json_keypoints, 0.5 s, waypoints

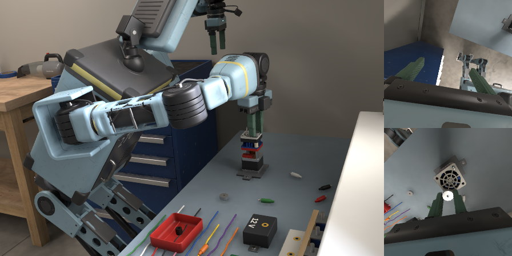R 526 30 149, -1 0 -100, 45 89 0, 25. L 308 416 342, 0 0 -100, 0 -100 0, 110. Base. Camera 783 -1174 599, -34 88 -33, 94 33 -9
{"right": {"points": [527.4, 29.3, 268.8, 516.3, 9.7, 148.9, 536.2, 49.5, 148.8]}, "left": {"points": [307.5, 416.1, 462.4, 307.8, 351.2, 342.4, 307.8, 481.2, 342.5]}, "base": [0.0, 0.0, 0.000]}

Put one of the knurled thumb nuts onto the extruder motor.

{"right": {"points": [528.4, 30.3, 266.7, 508.3, 30.6, 146.8, 547.6, 30.3, 146.7]}, "left": {"points": [308.5, 416.5, 462.0, 308.7, 351.6, 341.9, 308.6, 481.6, 342.1]}, "base": [0.0, -0.1, 0.000]}
